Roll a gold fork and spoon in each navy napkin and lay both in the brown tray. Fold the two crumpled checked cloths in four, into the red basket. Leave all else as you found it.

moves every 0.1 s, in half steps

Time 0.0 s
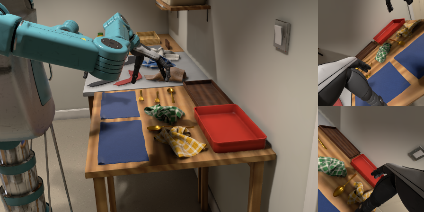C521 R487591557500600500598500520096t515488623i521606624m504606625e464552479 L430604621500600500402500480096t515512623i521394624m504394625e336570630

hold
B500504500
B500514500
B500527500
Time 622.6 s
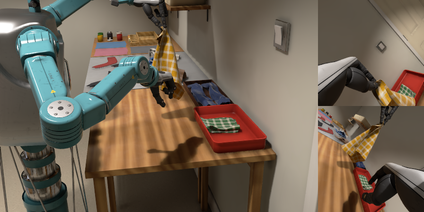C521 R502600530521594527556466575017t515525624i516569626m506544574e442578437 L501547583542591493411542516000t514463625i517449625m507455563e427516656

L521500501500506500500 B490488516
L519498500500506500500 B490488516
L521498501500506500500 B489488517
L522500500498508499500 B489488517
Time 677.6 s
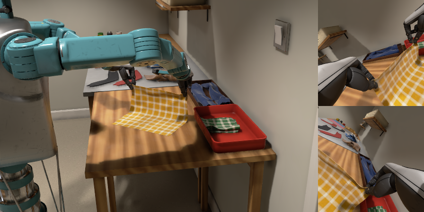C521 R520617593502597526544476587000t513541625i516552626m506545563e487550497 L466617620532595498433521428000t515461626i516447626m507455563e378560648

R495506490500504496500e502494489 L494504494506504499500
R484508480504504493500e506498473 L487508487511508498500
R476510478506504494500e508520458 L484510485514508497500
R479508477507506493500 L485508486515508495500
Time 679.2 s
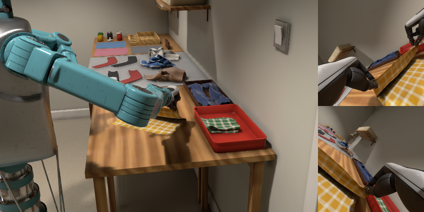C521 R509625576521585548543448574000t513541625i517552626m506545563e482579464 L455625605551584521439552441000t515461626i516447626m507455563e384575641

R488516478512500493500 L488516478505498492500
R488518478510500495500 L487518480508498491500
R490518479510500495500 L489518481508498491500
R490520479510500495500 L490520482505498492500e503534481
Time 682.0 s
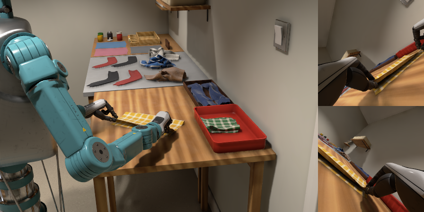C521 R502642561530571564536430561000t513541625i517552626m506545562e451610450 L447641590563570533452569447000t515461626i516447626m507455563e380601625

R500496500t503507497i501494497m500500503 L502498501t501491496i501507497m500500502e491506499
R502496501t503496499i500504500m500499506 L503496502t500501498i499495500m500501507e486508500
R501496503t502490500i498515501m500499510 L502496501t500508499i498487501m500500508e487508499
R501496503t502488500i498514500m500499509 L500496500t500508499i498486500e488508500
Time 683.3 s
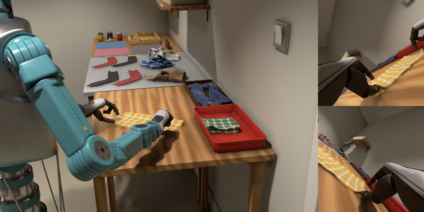C521 R501640560530571564537430561010t515529624i515564625m507543574e452608449 L447640589563570533451569447010t515471624i515435625m507457574e376605624

R492496483 L492498483e488518485
R491496485 L493494486e490514489
R494492487 L494492487e490512489
R494488487 L496488488e491510492
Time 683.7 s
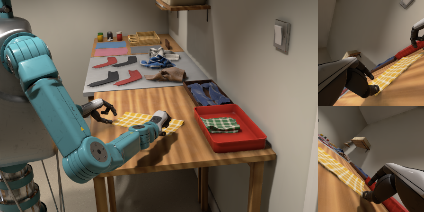C521 R500639557530571564536430561010t515529624i515564625m507543574e451607445 L446639586563570533451569447010t515471624i515435625m507457574e374608621

R495486490 L495484490e491510492
R495484490 L495484490e491508492
R497484491 L495486490e491508492
R496492495 L497490493
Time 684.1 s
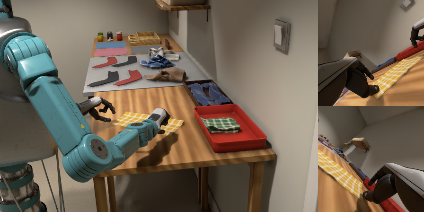C521 R499636554530571564536430561010t515529624i515564625m507543574e453604442 L444635583563570533452569447010t515471624i515435625m507457574e372610620

R498498499
hold
hold
R497482505503512507500t500497500i500503500 L510486511497510508500t500503500i500497500e486488525
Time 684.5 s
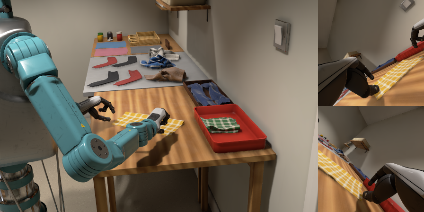C521 R498635554530571564538430560010t515529624i515564625m507543574e453604441 L445635583563570533450569447010t515471624i515435625m507457574e372610620

R493466507505522515500t500492500i500509500 L521470523496522514500t500508500i500492500e474474547
R490462508502526518500t500491500i500509500 L524462530495528516500t500509500i500491500
R488466507501526520500e528482509 L523462527493528515500
R486468507501526520500 L522464524492528516500
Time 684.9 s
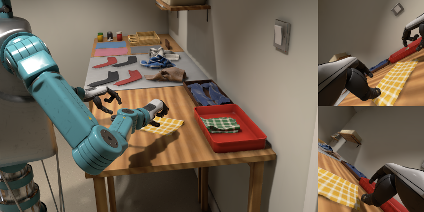C521 R496627555532574560558435549023t515520624i515573625m507543574e459599442 L450627588559579517433560456023t515479624i515427625m507457574e368602631

R485472509501526520500 L524470522492528516500
R482478512501526517500 L526476519495528516500
R482482512501528517500 L529482518495526516500
R482484512502528518500 L529484518492526516500
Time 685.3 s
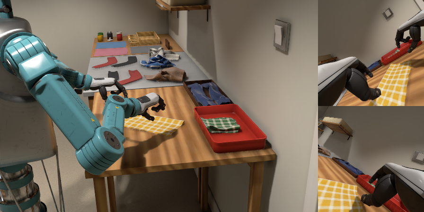C521 R493623557533577554573443537024t515520624i515574625m507543574e459603448 L454623591552585504420550467024t515480624i515426625m507457574e366590641

R481484511502526518500 L527486517492526516500
R481484511502526518500 L528484516492528516500e505438529
R482484512502526518500 L530484517494528517500e510436525
R482484512502526518500 L530486517494528517500e512438522
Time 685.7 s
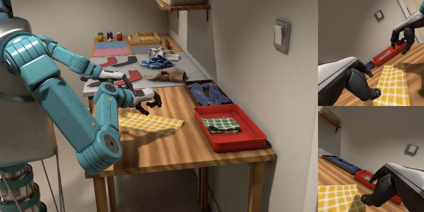C521 R488620560532581549587455519024t515520624i515574625m507543574e457609459 L461620595539591488408537484024t515480624i515426625m507457574e367577647

R481484511501528517500e489524564 L528486516492526516500e515440517
R481484511501528517500 L528486516492526516500
R482484512502526518500 L528484516494528517500
R482484512502526518500 L527486513494528517500
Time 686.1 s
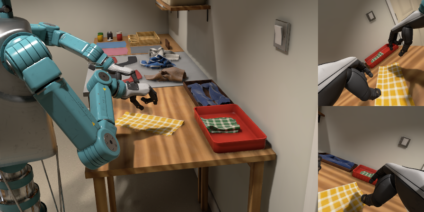C521 R484616562530584545594467500024t515520624i515574625m507543574e454614472 L466617598524594477403525502024t515480624i515426625m507457574e372563650

R483484511501526517500 L527486513493524515500
R488490507500516512500 L517490511495514508500
R496498502 L507494504
hold
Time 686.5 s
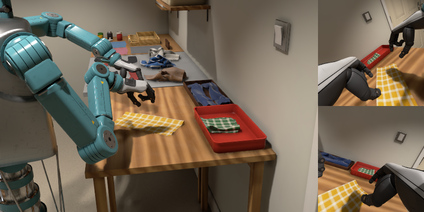C521 R482615563528586542596474490024t515520624i515574625m507543574e451616482 L469615599517595473403520510024t515480624i515426625m507457574e377553649

hold
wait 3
L498502499
hold
hold
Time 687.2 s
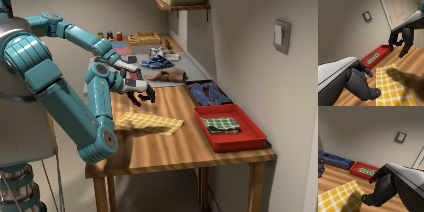C521 R482615563528586542596474490024t515520624i515574625m507543574e451616482 L469615599517595473402520510024t515480624i515426625m507457574e377553649

hold
R500506500 L500506500e496514502
R500520500e504518500 L500520500e490560505
R502538501e506536502 L502538501499500502500e486604507
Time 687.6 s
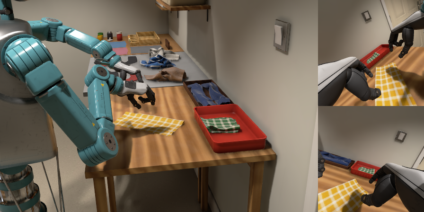C521 R482618563528586542596474490024t515520624i515574625m507543574e451618481 L469618599516595473402520510024t515480624i515426625m507457574e376559650

R502546501e505548503 L501548503e485622505
R499546502e504550505 L500546500e487620499
R498536499e506546506 L500536500e491610496
R500522500e506534506 L499522502501500498500e491590492
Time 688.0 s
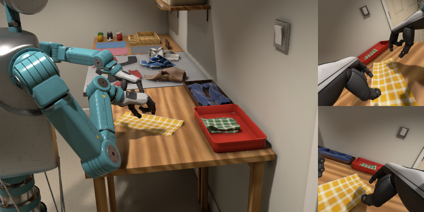C521 R482627563528586542596474491024t515520624i515574625m507543574e452628482 L469628599516595473402519510024t515480624i515426625m507457574e374584650

R500506500e504514505 Le492558490
hold
L499498497
hold
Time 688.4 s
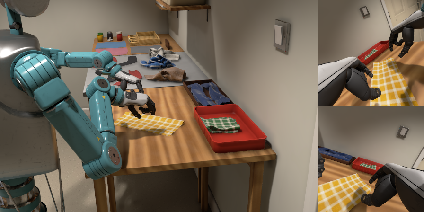C521 R482627563528586542596474491024t515520624i515574625m507543574e453630483 L469627599516595473402520510024t515480624i515426625m507457574e373591648

hold
R495510511501508506500 L514510497497510505500
R489518521502518511500 L528520497495518511500
R488524526502522516500 L534524498494520513500
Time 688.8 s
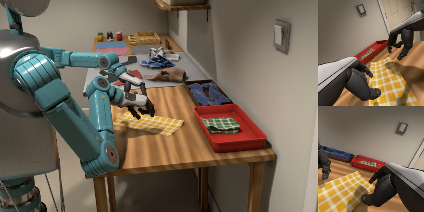C521 R480630566527587541596479482024t515520624i515574625m507543574e450631487 L472630599509595469403515518024t515480624i515426625m507457574e377591647

R488524526502520516500 L534522496495520511500
R486522525501520513500 L532520495495522511500
R486522525501520513500 L532522495496522514500
R488522526502520516500 L534522496495520511500
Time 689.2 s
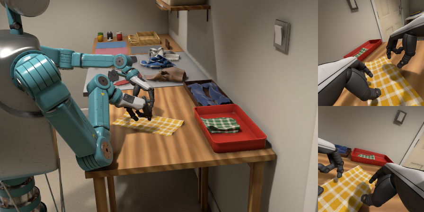C521 R478635572523590538594489467024t515520624i515574625m507543574e444632497 L479635597494594465406506533024t515480624i515426625m507457574e388591642

R488522526502520516500e480494542 L534522496495520511500
R486522525503520514500e492490538 L534522496495520511500
R488520523501520513500e497490534 L532520495495520511500
R493512515502512508500 L518514498497512508500
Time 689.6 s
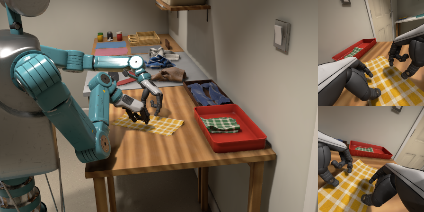C521 R475639576519591536589499454024t515520624i515574625m507543574e442630506 L485639596481591463411501546024t515480624i515426625m507457574e402591631

R497504505 L506506502501504503500
L499500502
L500500500
hold
hold
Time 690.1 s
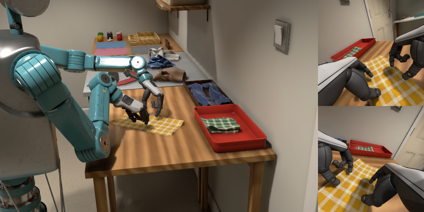C521 R475639577519591536589500454024t515520624i515574625m507543574e441630506 L485639596481591464411500547024t515480624i515426625m507457574e403591629

hold
L502500501
hold
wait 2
R502506501 L498504499
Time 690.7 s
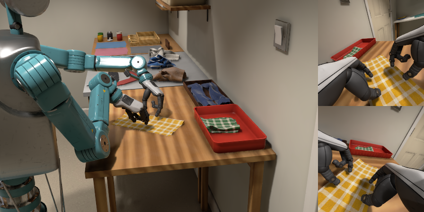C521 R475640577519591536589500454024t515520624i515574625m507543574e441630506 L486640596481591464411500546024t515480624i515426625m507457574e404591629

R503510499e510498495 L497510501
R501512498499500502500e512498493 L496514502
R500512500 L498514503
R500512500 L497512501
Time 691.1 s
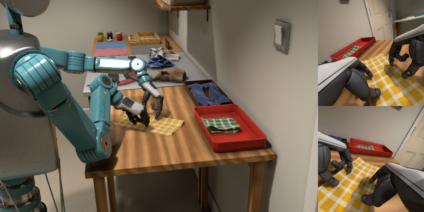C521 R475642577518591536589500454024t515520624i515574625m507543574e443630505 L485642597481591464411500547024t515480624i515426625m507457574e403592629

R500512500 L497512501
hold
hold
R501500498
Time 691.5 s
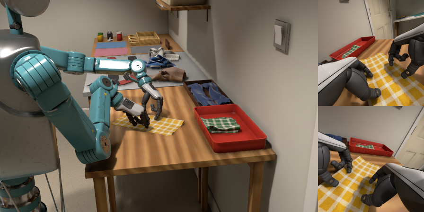C521 R475643577518591536589500454024t515520624i515574625m507543574e442630505 L485643597481591464411500546024t515480624i515426625m507457574e403592629

hold
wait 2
R499502502
R500504500 L500502500
R500504500 L500504500
